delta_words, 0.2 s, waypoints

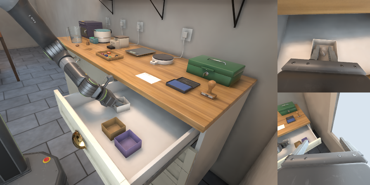R -209 17 89, 81 58 12, 19 -5 -98, 110. L -71 444 637, 66 65 37, 49 0 -87, 28. Camera 465, 2 50 86, 100 -4 0

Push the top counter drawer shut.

R right 0 L left 2 up 6 near 2 tipaway 0
